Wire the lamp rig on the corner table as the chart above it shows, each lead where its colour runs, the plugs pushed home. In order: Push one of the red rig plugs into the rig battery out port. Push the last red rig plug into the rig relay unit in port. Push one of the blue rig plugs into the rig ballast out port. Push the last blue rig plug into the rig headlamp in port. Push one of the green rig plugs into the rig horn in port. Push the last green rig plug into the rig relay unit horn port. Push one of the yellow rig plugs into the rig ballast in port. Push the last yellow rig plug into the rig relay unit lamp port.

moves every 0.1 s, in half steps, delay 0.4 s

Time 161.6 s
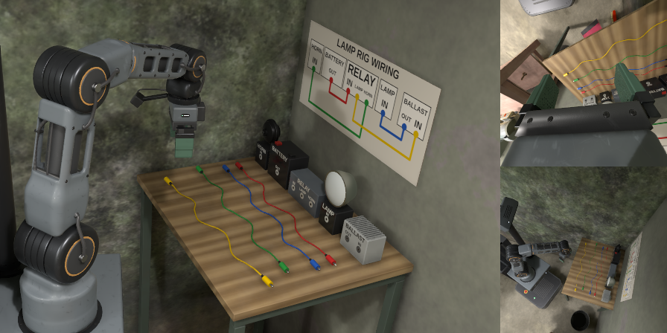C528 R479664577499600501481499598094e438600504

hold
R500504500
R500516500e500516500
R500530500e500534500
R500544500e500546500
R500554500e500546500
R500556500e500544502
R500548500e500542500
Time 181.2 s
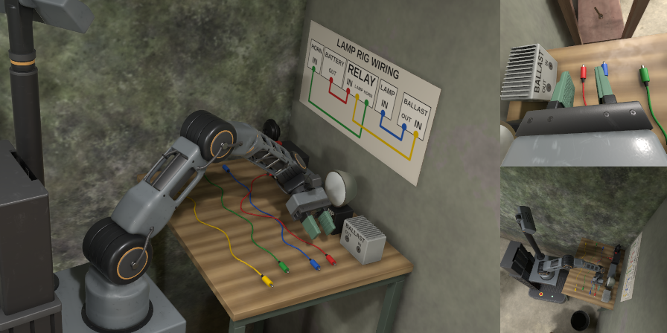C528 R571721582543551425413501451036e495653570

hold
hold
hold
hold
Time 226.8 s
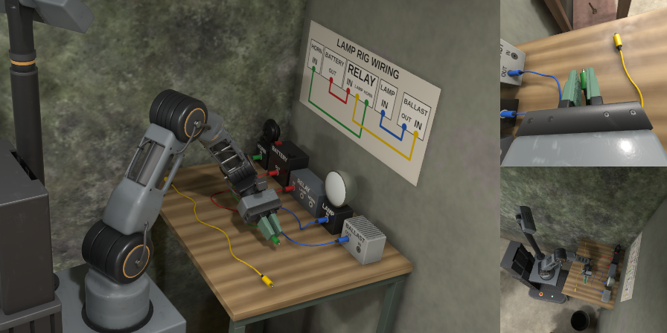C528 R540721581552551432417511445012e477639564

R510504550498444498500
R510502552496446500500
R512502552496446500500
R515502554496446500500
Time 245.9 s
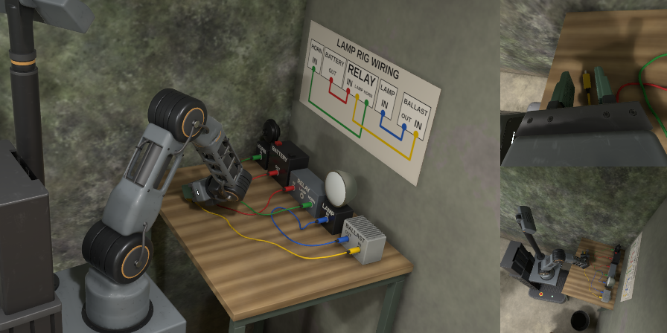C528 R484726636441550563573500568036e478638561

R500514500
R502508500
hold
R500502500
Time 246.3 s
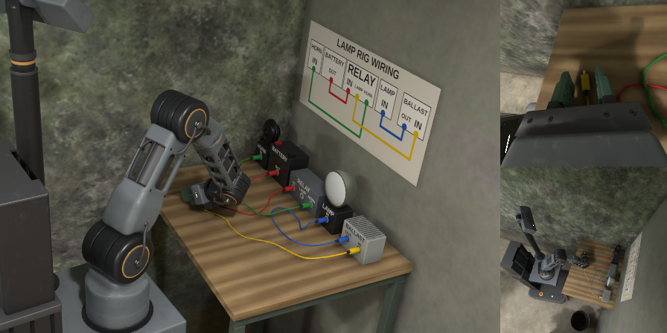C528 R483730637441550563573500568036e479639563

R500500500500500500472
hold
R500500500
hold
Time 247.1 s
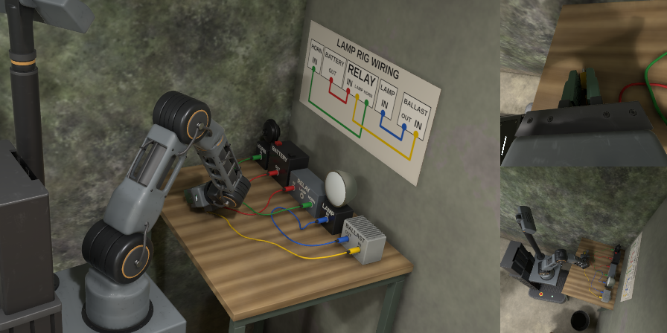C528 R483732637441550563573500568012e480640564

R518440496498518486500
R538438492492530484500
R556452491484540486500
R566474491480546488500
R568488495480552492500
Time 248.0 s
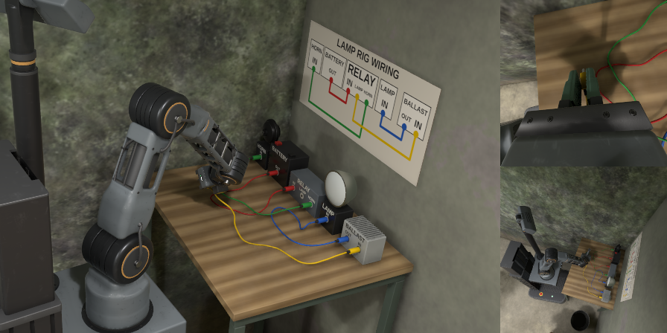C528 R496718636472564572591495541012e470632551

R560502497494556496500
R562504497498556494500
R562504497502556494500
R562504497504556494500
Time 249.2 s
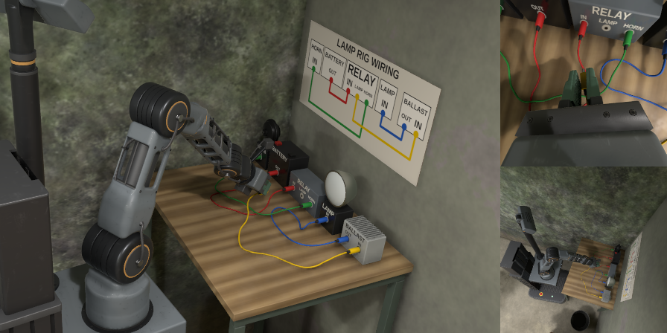C528 R536719633557564551571492430012e470632554

R536520516508514494500
R518512510
hold
hold
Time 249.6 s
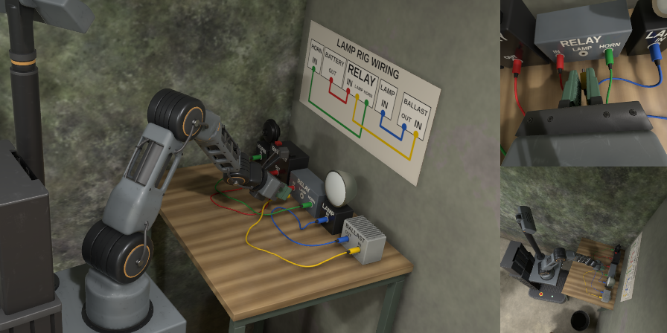C528 R551724637575552540548498412012e477639565

R500500500
hold
hold
hold
hold
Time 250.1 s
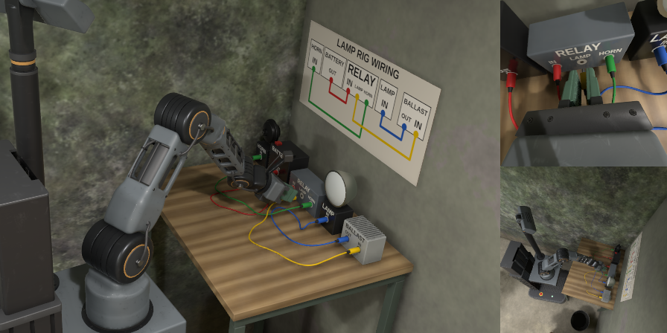C528 R555726639577550538545500411012e480643569

R506500504
R512500508
R516500508
R514500506502500500500
R512500504
R510500504
R510500504
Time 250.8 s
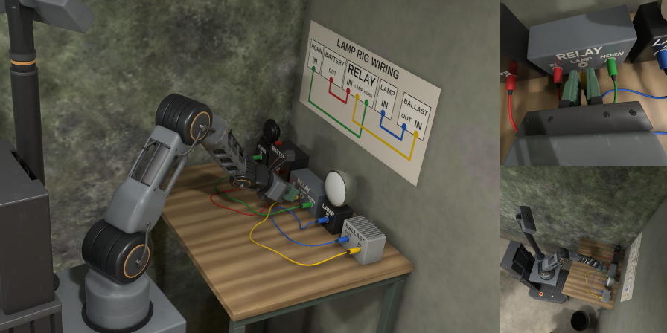C528 R556726640577550538545499411012e481644570

R514498506
R516500508
R518500508
R522500508
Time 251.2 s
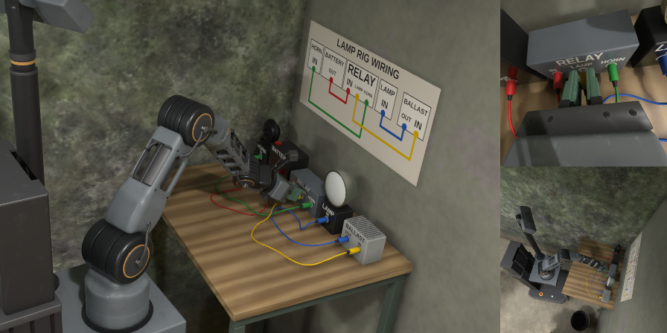C528 R558726641577550539545500411012e482645570

R522500508
hold
hold
R508500502
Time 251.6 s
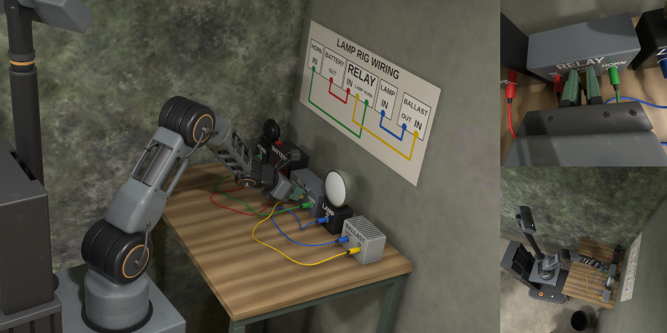C528 R560726642577551539545500411012e483646571

R500500498
R498500496
hold
R500500498
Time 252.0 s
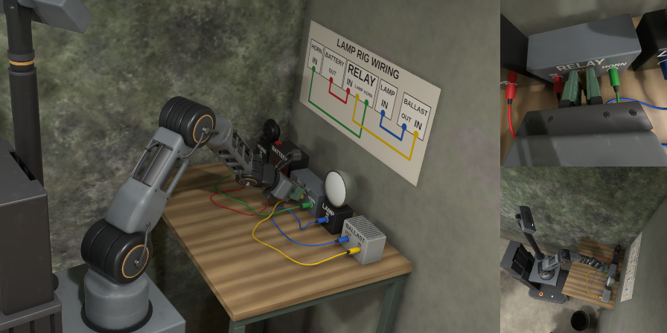C528 R560726642576551539545500411012e483646571

hold
R500500498498502500511
hold
hold
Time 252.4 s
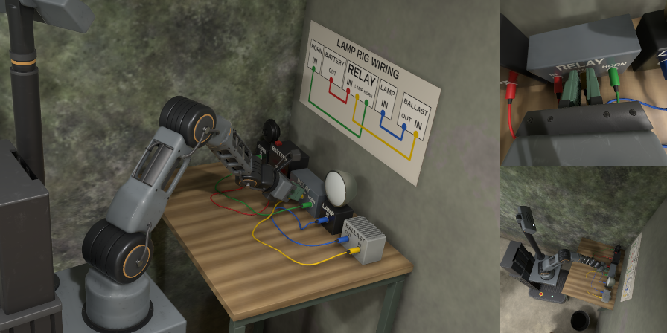C528 R560726642577550539545501411012e483646571

hold
hold
hold
R498498500500500500512
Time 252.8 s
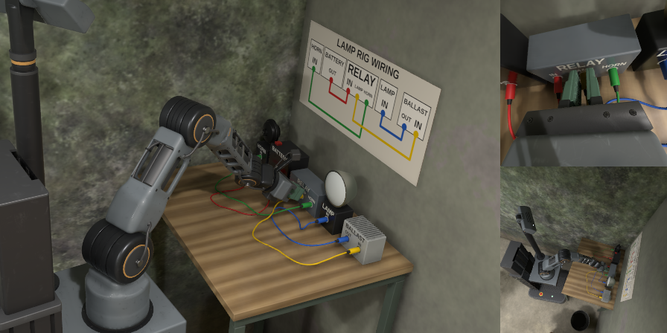C528 R560726642577550539545500411012e483646571

R490486496
R480472490500500500534
R468454484
R458438480
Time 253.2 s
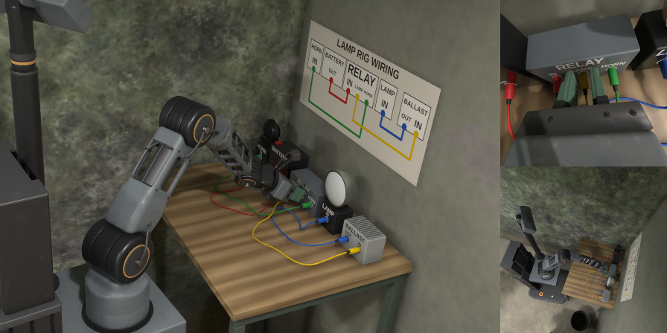C528 R560726642577550538544500410027e483646571

R450422478
R446414475
R448412476
R450414476
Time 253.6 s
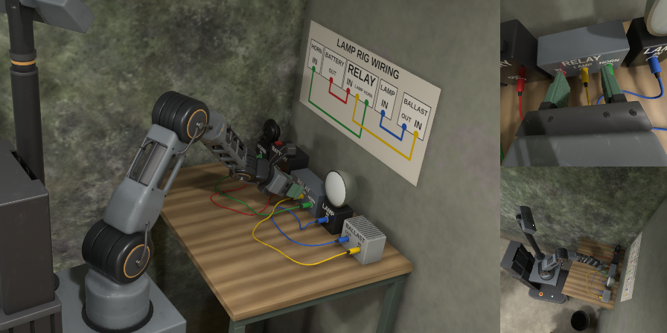C528 R555719639577550538545500410057e479642567

R460432480500500500500
R470450486
R484474494
hold
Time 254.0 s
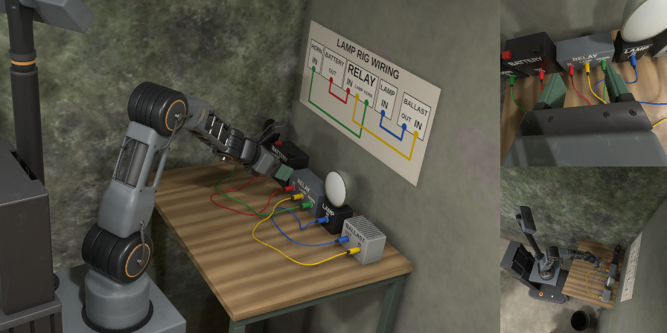C528 R544701634577550539545500411066e468633555

hold
hold
hold
hold
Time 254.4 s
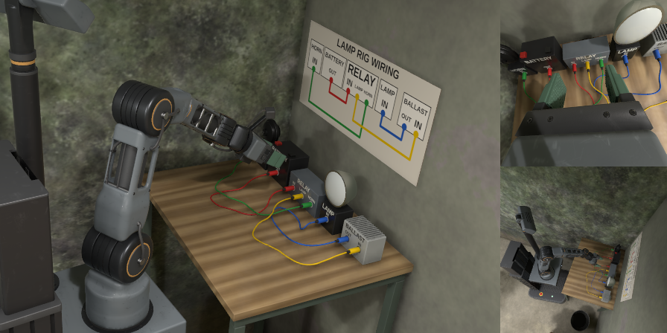C528 R538692631577550539545500411066e462629546

hold
hold
hold
hold
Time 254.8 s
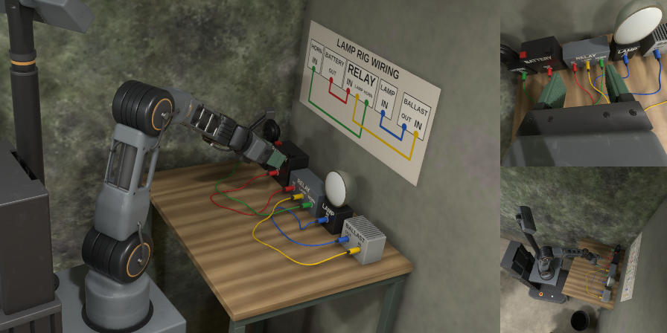C528 R538692631577550539545500411066e462629546

hold
hold
hold
hold
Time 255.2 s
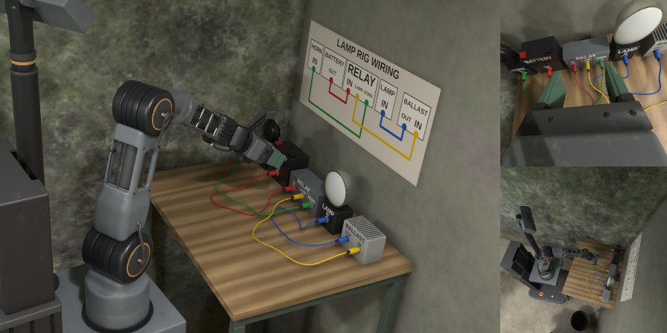C528 R538692631577550539545500411066e462629547

done
